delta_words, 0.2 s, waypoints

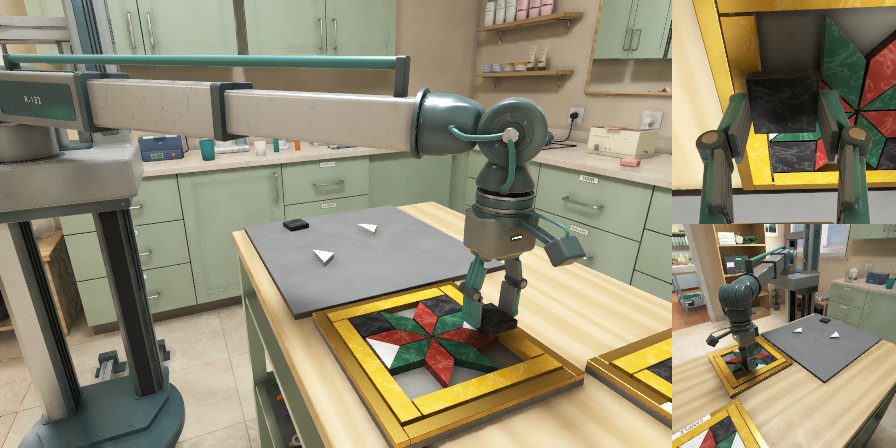R 194 283 453, 0 100 1, -93 0 -37, 48. Base. Camera 346, -1 33 94, 100 3 0

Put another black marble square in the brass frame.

R right 5 down 9 near 31 tipaway 0 close 7 B500500500
